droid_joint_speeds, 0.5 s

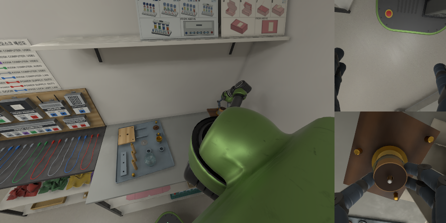R joints 82 56 56 36 -93 120, 244 -898 1032, 0 -1 -100, -97 24 0, 38, tips 0 -28 145, 12 28 146, -12 26 146. L joints 0 -55 130 0 -108 0, 73 219 742, 13 0 -99, -99 0 -13, 126, tips 0 75 145, 12 -74 147, -12 -74 147. Torso joints 601. Base. Head -47 41. Camera 88 -65 1616, 52 -55 -65, -73 -68 0

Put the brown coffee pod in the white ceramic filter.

[0.00, -0.01, 0.01, 0.00, 0.00, 0.00, 0.82, 0.000, 0.000, 0.000, 0.000, 0.000, 0.000, 0.000, 0.000, 0.000, 0.00, 0.00, 0.00, 0.00, 0.00, 0.00, 0.00, 0.000, 0.000, 0.000, 0.000, 0.000, 0.000, 0.000, 0.000, 0.000, 0.000, 0.000, 0.000, 0.000, 0.00, 0.00]
